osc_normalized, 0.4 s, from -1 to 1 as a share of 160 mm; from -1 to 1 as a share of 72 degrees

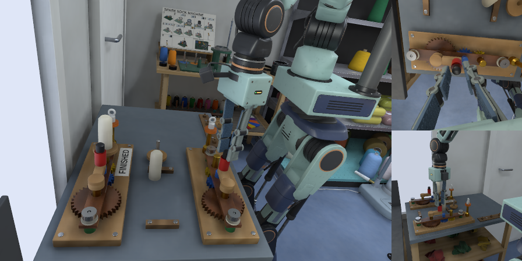R 381 327 146, 0 0 -100, 34 -94 0, 28. Base. Camera 572 824 447, -19 -87 -46, -98 14 15

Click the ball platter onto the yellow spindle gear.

[0.114, -0.112, 0.190, -0.006, -0.003, -0.027, 0.60, 0.000, 0.000, 0.000]
